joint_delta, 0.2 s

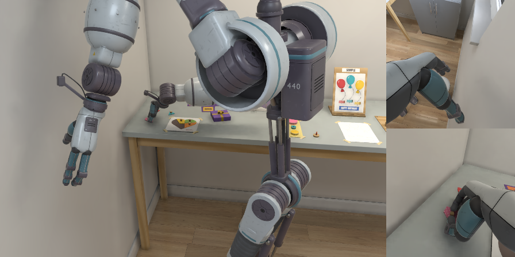R joints 45 35 -56 90 10 -71 108, 781 -205 3, 32 27 -90, 64 -77 0, 6, tips 24 40 133, 26 77 135, 9 54 92. L joints 145 -7 142 142 147 8 170, 364 513 272, 58 18 -80, 75 -51 42, 119, tips 21 14 152, 30 -130 154, 6 -130 154. Torso joints 569. Base. Camera -440 938 788, 56 -69 -45, -79 -62 -2

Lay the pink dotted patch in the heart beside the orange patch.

R500500500500500500500498t499503501i501497500m500500500 L502500500500500499500500 B500500500
